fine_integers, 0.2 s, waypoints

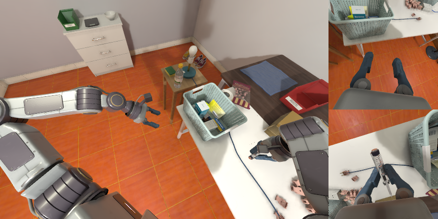R 473 -231 224, -17 12 -98, 56 83 0, 4. L 362 177 260, 38 -66 -64, -87 -50 0, 44. Base. Camera 215 37 689, 42 28 -87, 55 -83 0
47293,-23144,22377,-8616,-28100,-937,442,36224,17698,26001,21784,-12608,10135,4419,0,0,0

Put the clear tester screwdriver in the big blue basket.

47277,-23195,22387,-8591,-28108,-947,0,36206,17655,25998,21779,-12607,10130,4419,3292,4882,-6
